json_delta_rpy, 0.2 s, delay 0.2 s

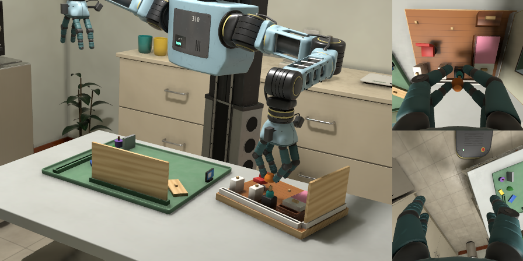R 432 -195 295, 0 0 -100, 0 100 0, 112, tips 19 -66 131, 19 66 131, -19 66 131, -19 -66 131. L 324 615 102, -4 -1 -100, -11 99 -1, 17, tips 19 17 131, 19 -16 131, -19 -18 131, -19 18 131. Base. Camera 1240 1401 577, -61 -73 -31, -78 63 6

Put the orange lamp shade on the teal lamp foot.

{"left": {"position": {"x": -0.9, "y": 0.3, "z": 0.0}, "middle": {"middle_x": 0.0, "middle_y": 1.1, "middle_z": 0.0}, "ring": {"ring_x": 0.0, "ring_y": -1.1, "ring_z": 0.0}}}
